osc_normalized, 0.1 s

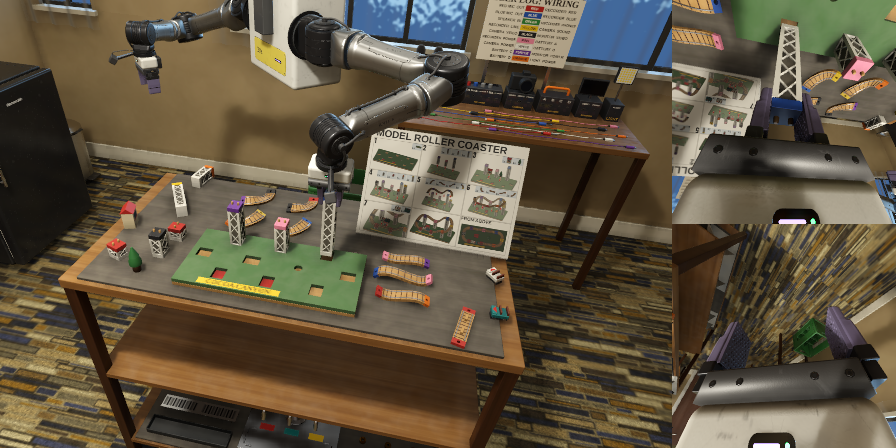R 385 -339 207, 0 0 -100, 0 -100 0, 94. L 230 579 210, -15 -14 -98, 71 -71 0, 30. Base. Camera 754 1316 782, -48 -65 -58, -83 56 6

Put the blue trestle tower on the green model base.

[0.000, 0.000, 0.000, 0.000, 0.000, 0.000, -1.00, -0.002, 0.000, -0.011, 0.000, 0.000, 0.000, 1.00, 0.000, 0.000, 0.000]
